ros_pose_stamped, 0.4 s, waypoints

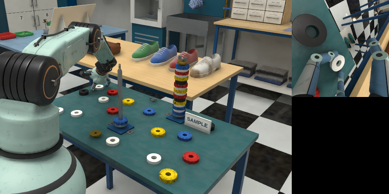R 600 519 23, 19 64 -74, 81 33 49, 94, tips 0 -15 147, 71 41 147, -57 35 146. Base. Camera -340 -626 612, 70 58 -41, 65 -76 2
pose: {position: {x: 0.5999, y: 0.5187, z: 0.0225}, orientation: {x: -0.464, y: -0.810, z: -0.349, w: 0.080}}
gripper: {position: 0.0938}
thumb: {thumb_x: 0.0000, thumb_y: -0.0153, thumb_z: 0.1466}
index: {index_x: 0.0713, index_y: 0.0408, index_z: 0.1469}
middle: {middle_x: -0.0574, middle_y: 0.0351, middle_z: 0.1463}
base: {forward: 0.0000, left: 0.0000, turn_left: 0.000}

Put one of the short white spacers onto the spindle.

pose: {position: {x: 0.5998, y: 0.5190, z: 0.0213}, orientation: {x: -0.464, y: -0.810, z: -0.349, w: 0.082}}
gripper: {position: 0.0828}
thumb: {thumb_x: 0.0000, thumb_y: -0.0152, thumb_z: 0.1466}
index: {index_x: 0.0709, index_y: 0.0408, index_z: 0.1474}
middle: {middle_x: -0.0424, middle_y: 0.0236, middle_z: 0.1479}
base: {forward: 0.0001, left: 0.0002, turn_left: 0.000}
